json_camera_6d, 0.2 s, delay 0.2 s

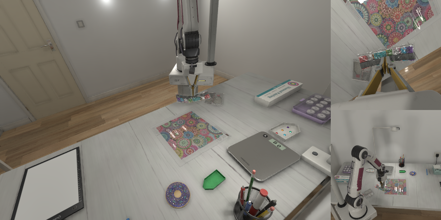R 154 -98 845, 12 80 58, -99 14 1, 1. Camera 561, -12 -80 -59
{"arm": {"position": [0.154, -0.098, 0.845], "rotation": [0.073, 0.577, -0.814, -0.990, 0.143, 0.013], "gripper": 0.001}}

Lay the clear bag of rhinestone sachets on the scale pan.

{"arm": {"position": [0.154, -0.100, 0.843], "rotation": [0.073, 0.581, -0.810, -0.990, 0.144, 0.013], "gripper": 0.002}}
